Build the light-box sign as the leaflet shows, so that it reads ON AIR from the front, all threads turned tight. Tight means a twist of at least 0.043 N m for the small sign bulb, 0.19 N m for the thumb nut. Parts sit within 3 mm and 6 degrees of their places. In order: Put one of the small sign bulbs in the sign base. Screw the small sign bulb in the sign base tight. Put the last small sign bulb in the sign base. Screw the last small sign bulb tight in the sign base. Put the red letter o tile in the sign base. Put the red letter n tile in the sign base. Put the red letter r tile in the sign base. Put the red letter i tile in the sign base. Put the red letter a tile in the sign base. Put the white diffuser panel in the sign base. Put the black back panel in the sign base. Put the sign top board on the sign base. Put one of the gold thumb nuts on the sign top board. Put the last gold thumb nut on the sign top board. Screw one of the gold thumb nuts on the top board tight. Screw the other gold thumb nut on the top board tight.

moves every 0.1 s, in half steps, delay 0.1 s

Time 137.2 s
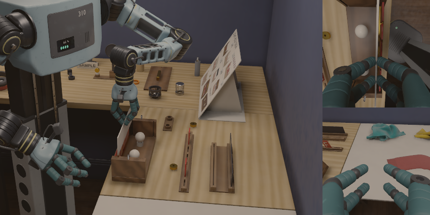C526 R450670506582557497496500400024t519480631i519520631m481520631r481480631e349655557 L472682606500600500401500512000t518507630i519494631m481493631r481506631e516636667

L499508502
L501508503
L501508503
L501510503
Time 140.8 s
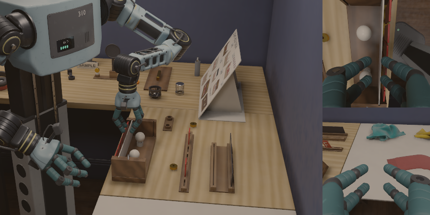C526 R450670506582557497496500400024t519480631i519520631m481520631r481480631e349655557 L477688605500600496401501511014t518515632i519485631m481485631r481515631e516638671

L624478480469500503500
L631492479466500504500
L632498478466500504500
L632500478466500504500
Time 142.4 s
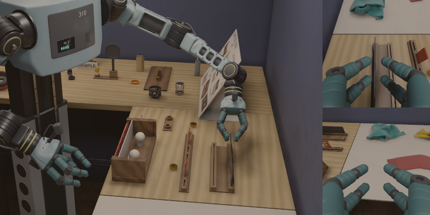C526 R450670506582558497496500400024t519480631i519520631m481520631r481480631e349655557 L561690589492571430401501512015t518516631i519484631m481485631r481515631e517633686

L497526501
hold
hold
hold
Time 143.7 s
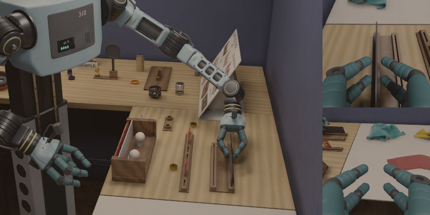C526 R450670506582557497496500400024t519480631i519520631m481520631r481480631e349655557 L561705588492570429401501512014t518515631i519485631m481485631r481515632e514641678

Lt500495500i500505500m500505500r500494500
Li500505500m500505500r500494500
Lt500495500i500505500m500505500
Lt500495500i500501500m500501500r500499499
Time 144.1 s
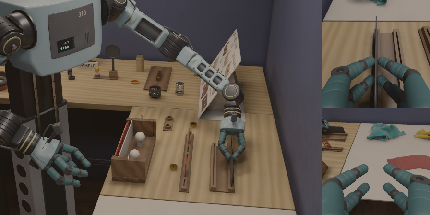C526 R450670506582557497496500400024t519480631i519520631m481520631r481480631e349655557 L561708588492570429401501511002t518509631i519491631m481491631r481508632e514642677

Lt500497498i500506497m500506497r500492496
Lt500492495i500515492m500515492r500483491
L497486501t500488493i500524486m500523487r500475486
L497462501t500486493i500524486m500523486r500474485e512480516
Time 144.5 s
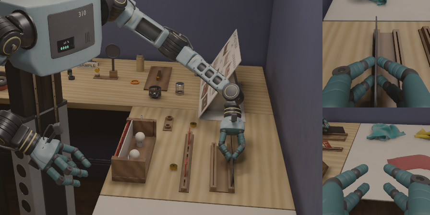C526 R450670506582557497496500400024t519480631i519520631m481520631r481480631e349655557 L561708588492570429401501511000t518507630i519492631m481493631r481507632e514642677

L499430502m500523487
L501402503t500487493r500476486
L499388502
L499380502
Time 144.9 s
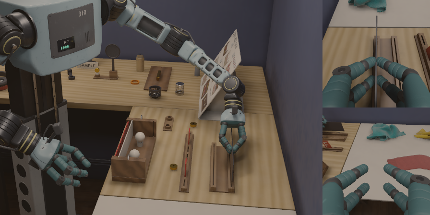C526 R450670506582557497496500400024t519480631i519520631m481520631r481480631e349655558 L561698588493570429401501511000t518506630i519493631m481493631r481506631e516637681

L497388501
L497406501500502500500
L497434501
L499464502
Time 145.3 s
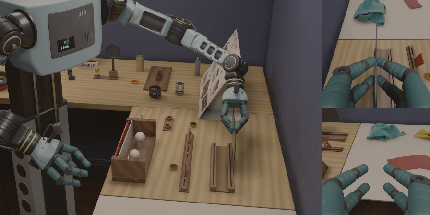C526 R450670506582557497496500400024t519480631i519520631m481520631r481480631e349655558 L561679588493571429401501511000t518506630i519493631m481493631r481506631e519630687

hold
hold
hold
B500500501
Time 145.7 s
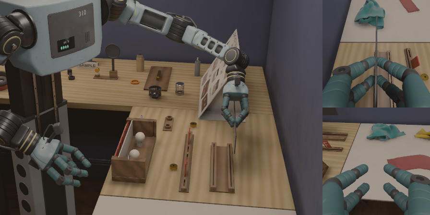C526 R450670506582557497496500400024t519480631i519520631m481520631r481480631e349655558 L561675588492571430401501512000t518506630i519493631m481493631r481506631e519629688

B496499509
B489498524
B481497541
B475496554
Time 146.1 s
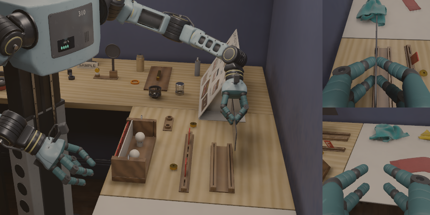C526 R454670509582558501501500400024t519480631i519520631m481520631r481480631e349655557 L561675596495571429400501507000t518506630i519493631m481493631r481506631e515629692

B470495563
B469494566
B471494563
B475495556
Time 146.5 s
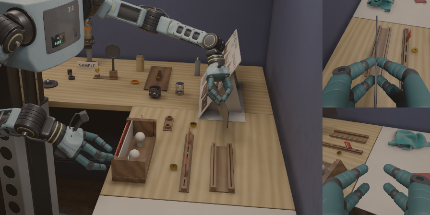C526 R465669527580557516520500402024t519480631i519520631m481520631r481480631e354655553 L554675633509570429401501488000t518506630i519493631m481493631r481506631e493629716

B480497544
B487498529
L500500500 B494499512
hold
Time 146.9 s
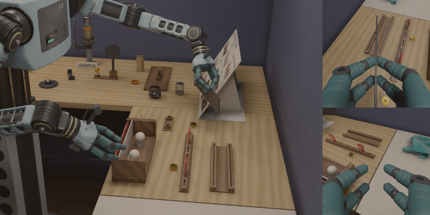C526 R470669537578557526532500405024t519480631i519520631m481520631r481480631e358655550 L546675653517570431403501477000t518506630i519493631m481493631r481506631e473629731

hold
hold
hold
hold
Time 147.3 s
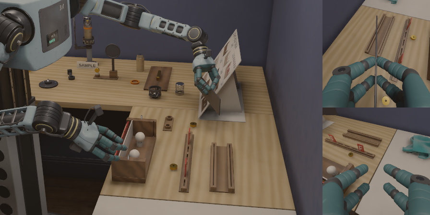C526 R471670537578558526531500405024t519480631i519520631m481520631r481480631e358655550 L547675652517571431403501477000t518506630i519493631m481493631r481506631e473629731

L478498486500504500500
L460502464500508500500
L436506442502512501500
L420506430502514501500
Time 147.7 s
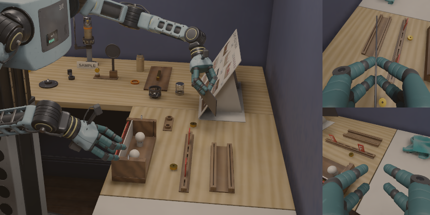C526 R470670537578557526531500405024t519480631i519520631m481520631r481480631e358655550 L543675649515571431402501479000t518506630i519493631m481493631r481506631e472629731

L409504421502516501500
L404504417500518500500
L403506416500518500500
L404508417499518502500t500488494m500524486e506512476
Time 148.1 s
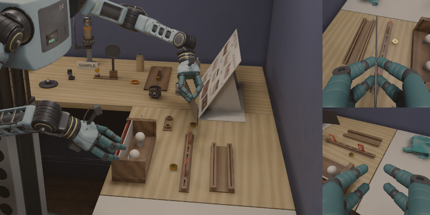C526 R470670537578557526531500405024t519480631i519520631m481520631r481480631e358655550 L528676635509571431401501489000t518506630i519493631m481493631r481506631e472631730

L404508417499518502500e509512471
L404506417499518502500
L404506417499518502500
L404506417497518501500
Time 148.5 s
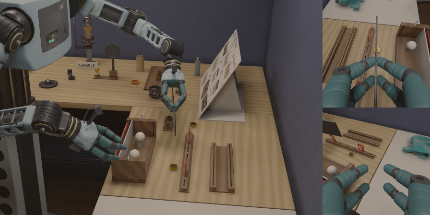C526 R470670537578557526531500405024t519480631i519520631m481520631r481480631e358655550 L512678620501571430400500499000t518506630i519493631m481493631r481506631e473633726

L404508417497518501500
L409510421497516501500
L429524439498514499500
L452536459
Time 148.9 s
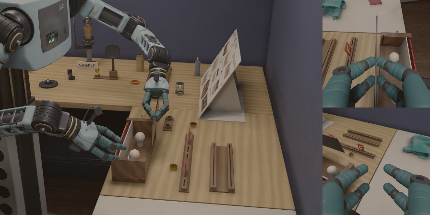C526 R470670537578557526531500405024t519480631i519520631m481520631r481480631e358655550 L496680605493571430400500509000t518506630i519493631m481493631r481506631e474637718

L474534481
L490522494499502502500
hold
L498506503
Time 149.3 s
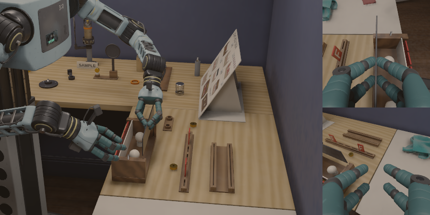C526 R470670537578557526531500405024t519480631i519520631m481520631r481480631e358655550 L491685601491570429401500512000t518506630i519493631m481493631r481506631e473641713

hold
hold
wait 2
L499498502501500498500
L502498501
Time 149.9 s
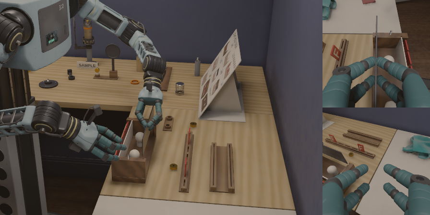C526 R470670537578557526531500405024t519480631i519520631m481520631r481480631e358655550 L491686601491570429401500512000t518506630i519493631m481493631r481506631e473641713

L502500501502498497500
L502504501
L499508502
L498508503
